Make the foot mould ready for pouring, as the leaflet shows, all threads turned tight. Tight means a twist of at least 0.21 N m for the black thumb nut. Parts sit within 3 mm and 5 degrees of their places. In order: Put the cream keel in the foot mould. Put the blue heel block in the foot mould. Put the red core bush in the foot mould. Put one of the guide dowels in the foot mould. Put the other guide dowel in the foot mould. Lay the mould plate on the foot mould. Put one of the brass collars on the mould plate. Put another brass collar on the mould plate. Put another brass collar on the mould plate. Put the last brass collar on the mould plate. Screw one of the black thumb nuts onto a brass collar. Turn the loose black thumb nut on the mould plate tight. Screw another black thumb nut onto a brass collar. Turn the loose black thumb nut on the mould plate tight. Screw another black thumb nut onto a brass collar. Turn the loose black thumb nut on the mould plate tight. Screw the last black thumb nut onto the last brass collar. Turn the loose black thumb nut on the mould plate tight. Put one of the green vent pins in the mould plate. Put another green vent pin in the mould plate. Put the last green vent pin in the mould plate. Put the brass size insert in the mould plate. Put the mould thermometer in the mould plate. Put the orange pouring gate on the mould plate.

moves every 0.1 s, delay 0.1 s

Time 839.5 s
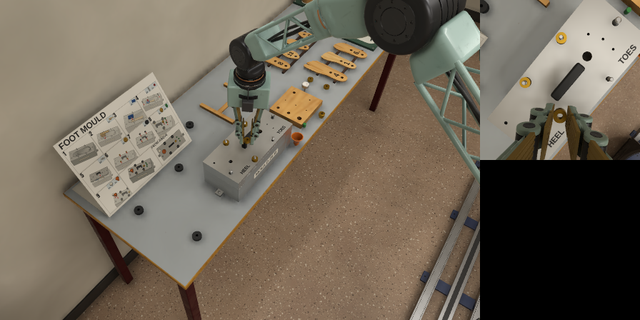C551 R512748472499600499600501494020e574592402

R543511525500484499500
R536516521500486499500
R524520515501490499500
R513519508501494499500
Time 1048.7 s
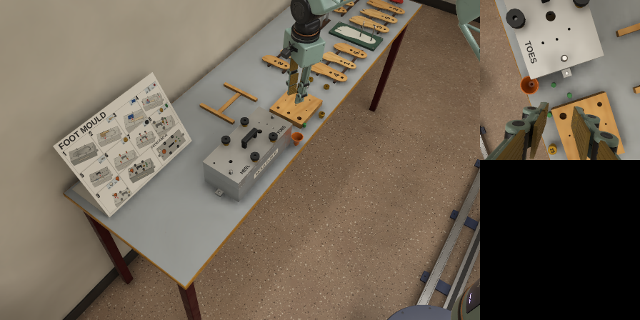C551 R554750523500600500455500589039e610594447

hold
hold
hold
hold
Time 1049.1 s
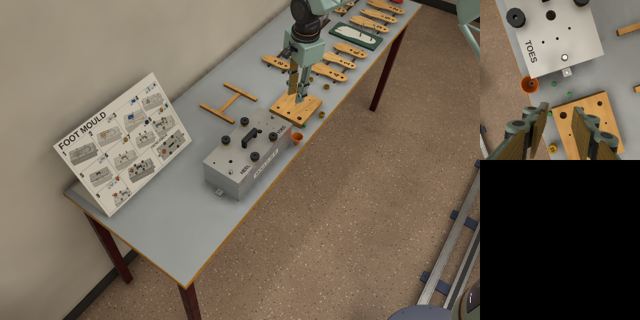C551 R555750524500600500455500589039e610594447

R498508502500497500488
R495517503500493500500
R492529505500489500500
R492534505500485500500
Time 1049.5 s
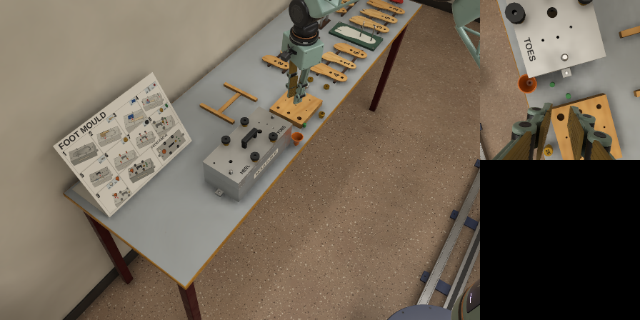C551 R553754525500600500450500586027e609597448

R492537506500484500500
R493537505501484500500
R494536504501484501500
R495533503501485501500
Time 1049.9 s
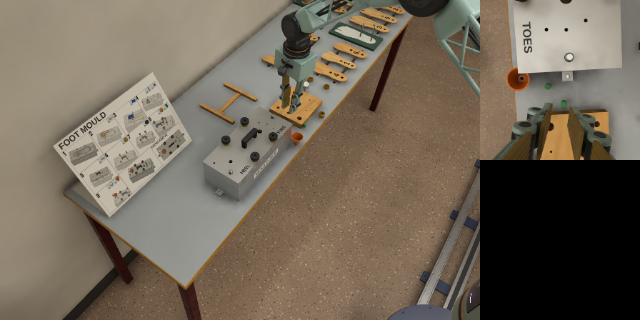C551 R550769527501600499431501573027e604608453

R497528502501489501500
R499520500501493501500
R500510500
hold
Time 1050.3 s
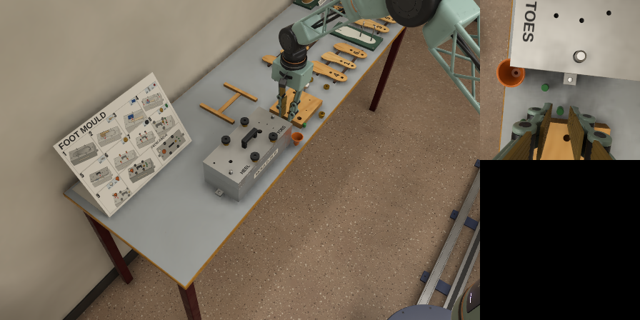C551 R549779527500600499422501562027e601616456

R500500500
hold
hold
hold
hold
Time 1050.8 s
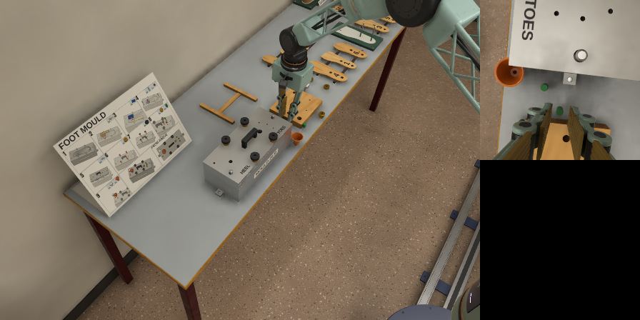C551 R549780527500600500422500562027e601616456

R500500499
hold
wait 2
R499508500
R499516501
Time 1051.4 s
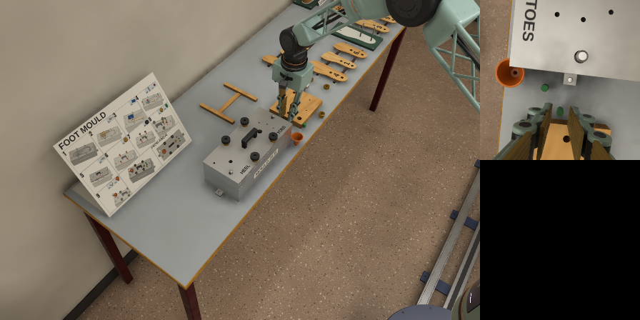C551 R549780527500600500422500562027e601616456

R500519501
R501514500
R500508500
R499506500
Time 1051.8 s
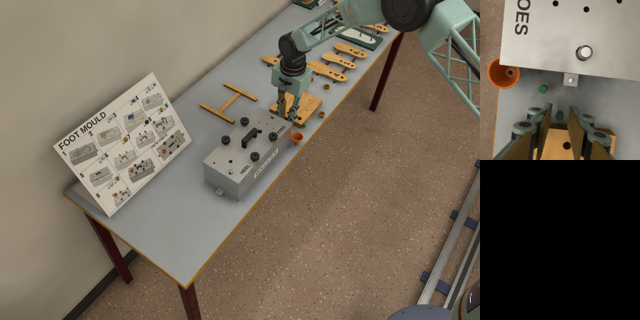C551 R549786527500600500422500562027e600621458

R500504500
R500503500
hold
hold
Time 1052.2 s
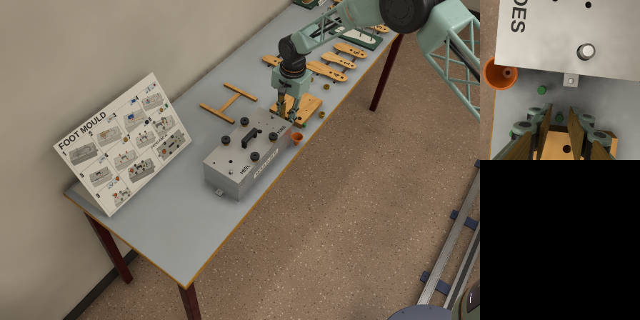C551 R549788527500600500422500562027e600622458

hold
R500500500500500500473
hold
hold
hold
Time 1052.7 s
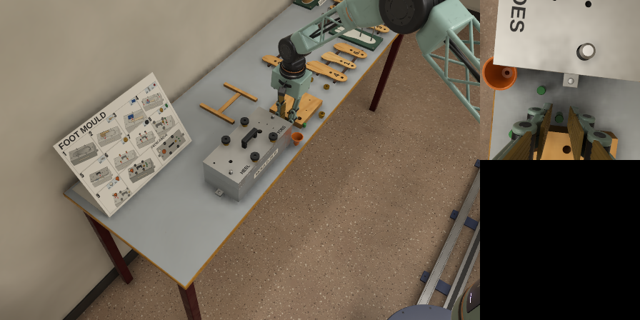C551 R549788527500600500422500562023e600622458

hold
hold
R500498500
R500489499500499500500
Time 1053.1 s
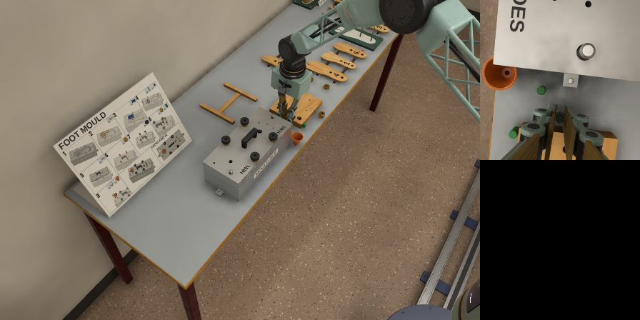C551 R549788527500600500422500562011e600622458

R500476498500498500500
R497462496500497500500
R494455494500496500500
R489451489499496499500
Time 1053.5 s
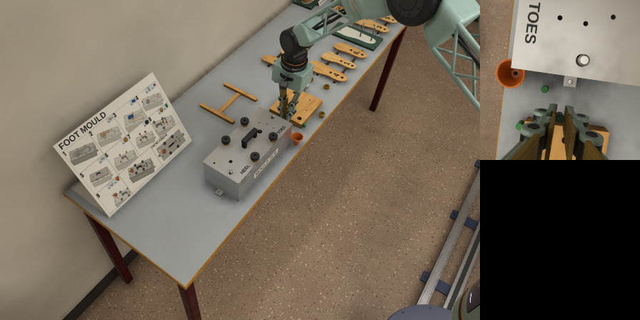C551 R548777526499600501420499560011e601615456

R485451483499495499500
R480455477499495499500
R476460472499495499500
R471467468499495499500
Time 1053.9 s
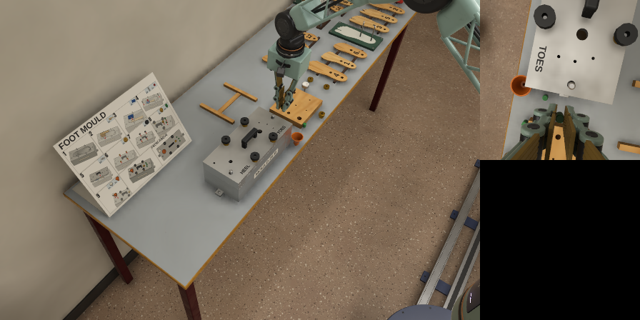C551 R542758519499600501416499554011e601602447

R469476466499494499500
R472496470499495500500
R478515476499496500500
R487525486498497501500
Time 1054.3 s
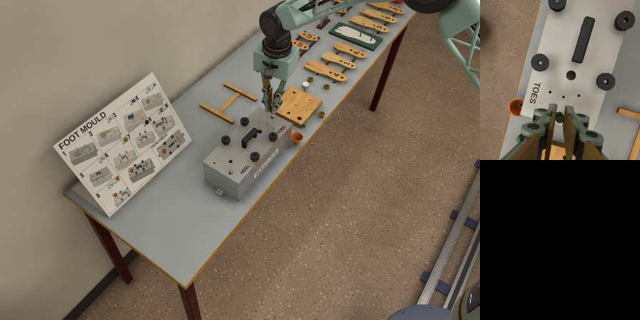C551 R530751506501600501412500548011e596595437

R494523494499498501500
R499513499
hold
hold
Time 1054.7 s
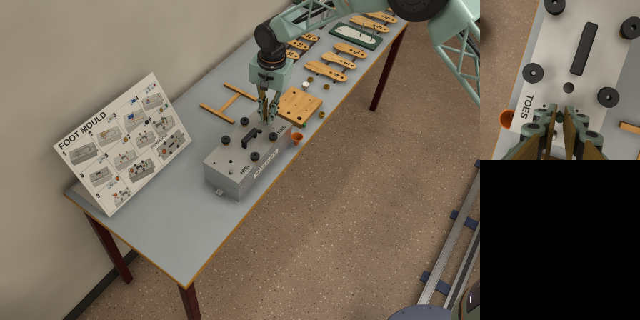C551 R528759503500600500411500546011e592600437

hold
R500501500
R499502500
R499503500
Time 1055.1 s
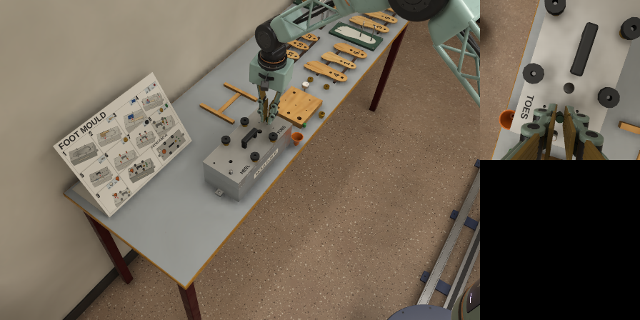C551 R528759503500600500411500546011e592600437

R500503500
R500503500
R500504500
R500507500
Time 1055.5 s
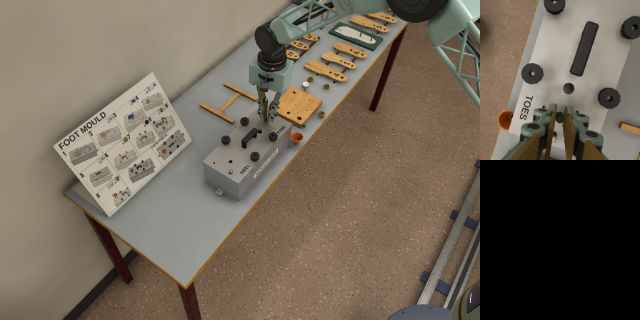C551 R528760503500600500411500546011e592601437

R500508500
R500506500
R500504500
hold
